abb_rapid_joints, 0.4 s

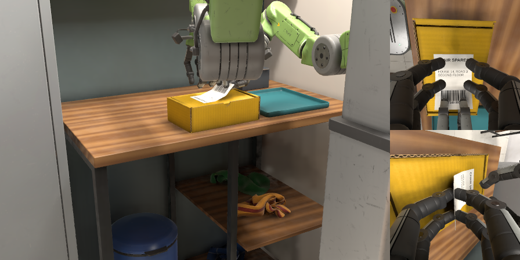R joints 7 20 39 51 105 -143 -27, 587 -85 903, -4 71 -70, -4 70 71, 0, tips 19 -6 146, 18 5 146, -18 6 145, -18 -6 145. L joints -23 22 63 27 54 -141 -99, 582 -7 922, 4 1 -100, 100 6 4, 28, tips 19 22 146, 18 -22 147, -18 -22 147, -18 22 146. Torso joints 645. Base. Camera -495 560 1183, 85 -43 -32, -45 -89 -1
T_ROB_R: MoveAbsJ [7.2,19.5,39.1,50.6,104.8,-143.4,-26.5], vmax, fine, tool0;
T_ROB_R: g_MoveTo 0.0;
T_ROB_R: Set_thumb [18.7,-6.4,145.5];
T_ROB_R: Set_index [18.4,5.1,145.8];
T_ROB_R: Set_middle [-18.4,5.5,145.5];
T_ROB_R: Set_ring [-18.4,-5.9,145.4];
T_ROB_L: MoveAbsJ [-22.7,22.1,62.7,26.9,53.8,-141.4,-99.4], vmax, fine, tool0;
T_ROB_L: g_MoveTo 27.9;
T_ROB_L: Set_thumb [18.7,22.1,146.4];
T_ROB_L: Set_index [18.4,-21.8,146.6];
T_ROB_L: Set_middle [-18.4,-21.6,146.6];
T_ROB_L: Set_ring [-18.4,21.7,146.4];
Set_torso [644.9];
Set_base [0.0,0.0,0.0];

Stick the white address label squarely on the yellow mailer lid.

T_ROB_R: MoveAbsJ [7.2,19.5,39.0,50.6,104.8,-143.4,-26.6], vmax, fine, tool0;
T_ROB_R: Set_thumb [18.7,3.6,140.6];
T_ROB_R: Set_index [18.4,-9.8,138.9];
T_ROB_R: Set_middle [-18.4,-7.5,139.5];
T_ROB_R: Set_ring [-18.4,8.4,138.0];
T_ROB_L: MoveAbsJ [-23.3,21.8,58.0,29.4,50.4,-136.8,-102.2], vmax, fine, tool0;
T_ROB_L: g_MoveTo 28.2;
T_ROB_L: Set_thumb [18.7,22.3,146.5];
T_ROB_L: Set_index [18.4,-22.1,146.7];
T_ROB_L: Set_middle [-18.4,-21.9,146.7];
T_ROB_L: Set_ring [-18.4,22.3,146.5];
